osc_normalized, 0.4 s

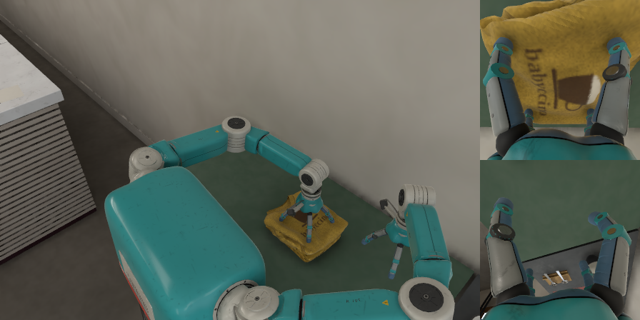R 508 -285 1002, 1 0 -100, 53 -85 1, 126, tips 0 -83 118, 60 0 123, 0 59 123, -82 0 118. L 456 1 890, 0 -1 -100, -79 61 0, 126, tips 0 83 118, 83 0 118, 0 -83 118, -83 0 118. Base. Camera -209 -581 1929, 42 61 -67, 82 -57 -1

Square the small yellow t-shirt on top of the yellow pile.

[0.000, 0.000, 0.000, 0.000, 0.000, 0.000, -1.00, 0.000, 0.000, 0.000, 0.000, 0.000, 0.000, 0.000, 0.000, 0.000, 0.000, 0.000, 0.000, -0.002, 0.002, -0.042, 0.000, 0.000, 0.000, -1.00, 0.000, 0.000, 0.000, 0.000, 0.000, 0.000, 0.000, 0.000, 0.000, 0.000, 0.000, 0.000, 0.000, 0.000, 0.000]
